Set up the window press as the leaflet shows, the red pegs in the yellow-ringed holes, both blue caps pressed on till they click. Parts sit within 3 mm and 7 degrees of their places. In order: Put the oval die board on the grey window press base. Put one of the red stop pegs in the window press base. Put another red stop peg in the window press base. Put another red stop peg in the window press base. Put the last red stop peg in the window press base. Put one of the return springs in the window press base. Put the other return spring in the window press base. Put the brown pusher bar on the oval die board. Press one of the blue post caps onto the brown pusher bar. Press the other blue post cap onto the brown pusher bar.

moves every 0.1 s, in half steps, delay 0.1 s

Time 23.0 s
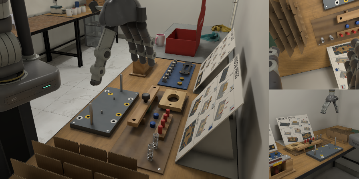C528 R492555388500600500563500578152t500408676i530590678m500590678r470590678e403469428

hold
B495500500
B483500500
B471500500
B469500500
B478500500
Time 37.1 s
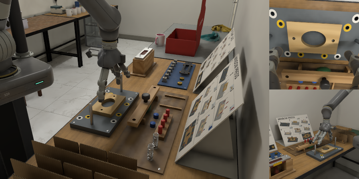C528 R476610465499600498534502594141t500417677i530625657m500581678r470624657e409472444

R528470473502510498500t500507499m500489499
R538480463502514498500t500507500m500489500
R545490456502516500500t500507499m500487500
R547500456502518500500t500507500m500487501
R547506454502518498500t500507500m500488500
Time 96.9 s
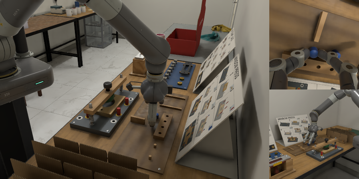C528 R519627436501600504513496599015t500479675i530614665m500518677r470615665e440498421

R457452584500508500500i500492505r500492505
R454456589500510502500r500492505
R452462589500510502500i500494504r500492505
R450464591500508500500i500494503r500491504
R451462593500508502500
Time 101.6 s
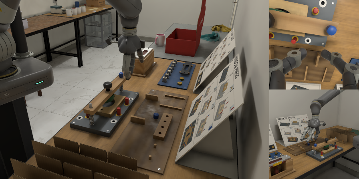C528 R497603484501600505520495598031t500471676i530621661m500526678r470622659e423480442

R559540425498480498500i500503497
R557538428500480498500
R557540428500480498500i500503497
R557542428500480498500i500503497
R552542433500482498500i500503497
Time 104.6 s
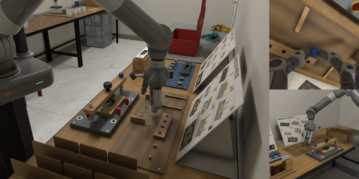C528 R518617448501600504491496600015t500479675i530605672m500518677r470609669e435492425

R417448477500518502500
R413456474500518502500
R410460472500518502500r500502499
R408462473500520502500
R406464473500520502500
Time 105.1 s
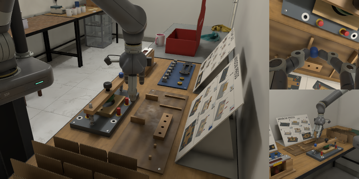C528 R497605442502600504506496600015t500479675i530607671m500518677r470606672e416478427

R406464473500520502500
R406468473501520504500
R406476473503520504500
R413498474500520502500
R425518478500518502500
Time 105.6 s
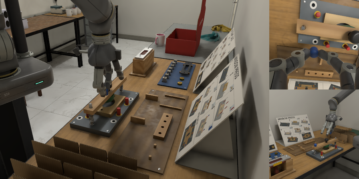C528 R469596433502600504528495596015t500479675i530607671m500518677r470606672e387467442

R455532485
R481536493500504502500
R494524499
hold
hold
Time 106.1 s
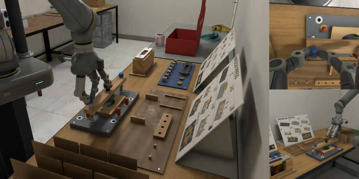C528 R460603431502600504534495594015t500479675i530607671m500518677r470606672e387467441

hold
R502500498
R502502498500500502500
R502506498501500504500
R502508500
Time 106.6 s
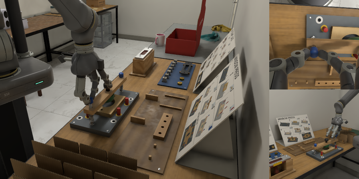C528 R460603431501600504534496594015t500479675i530607671m500518677r470606672e388467441

R502510500
R500510500
R498512500
R500512500
R500510500
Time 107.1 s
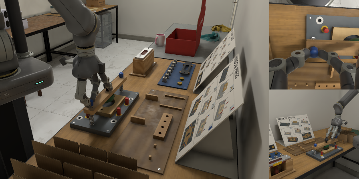C528 R460606431500600504534496594015t500479675i530607671m500518677r470606672e391468438

R500510500
R500510500
R500512500
R502514500
hold
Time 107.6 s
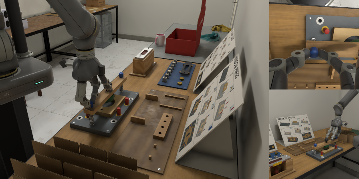C528 R460608431500600504534496594015t500480675i530607671m500518676r470606672e392468437

R502512500
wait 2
R502504500t500510496m500484494r500501499
R502498500t500502499i500501500m500497499r500501500
R502498500t500499500m500501500
Rt500498500m500502500r500501499
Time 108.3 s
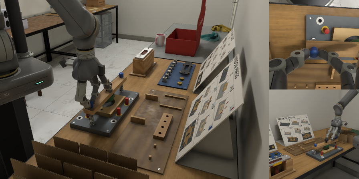C528 R460607431500600504534496594017t500478675i530607671m500519677r470605672e391468437

Rt500497500m500503500
R500496500t500497500i500499501m500503500r500499501
R500480500t500497500i500500501r500498502
R498462500t500496500i500505496m500504500r500506496
R495442497t500487501i500509494m500512501r500510493
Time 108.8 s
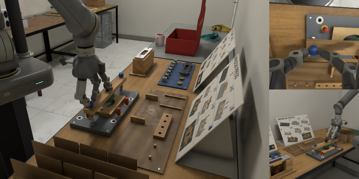C528 R460604430500600504534496594025t500475675i530607671m500523677r470605672e390468439

R492426491t500479501i500511492m500521501
R485418482t500476501m500524501r500509493
R477418473i500505496r500507494
R470428468i500509493r500507494
R470440468i500506494r500507494
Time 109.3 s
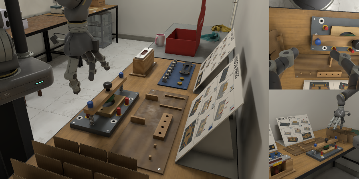C528 R455581425501600504534496594076t500449676i530618663m500549678r470620661e374466455

R475456472i500507494
R482472479
R490488487
hold
R500500500500500502500
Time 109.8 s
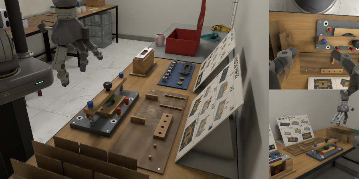C528 R451575420500600505534496594079t500448676i530625657m500550678r470624657e370466458

hold
hold
hold
hold
hold
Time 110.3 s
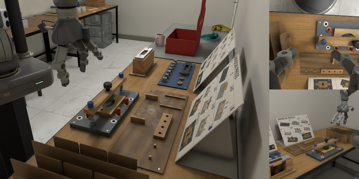C528 R451574421500600505534496594079t500448676i530625657m500550678r470624657e370466458

hold
hold
hold
hold
hold
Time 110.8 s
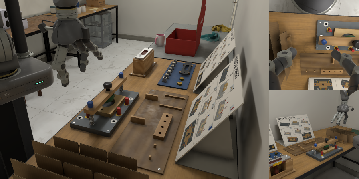C528 R451574421500600505534496594079t500448676i530625657m500550678r470624657e371466458

done
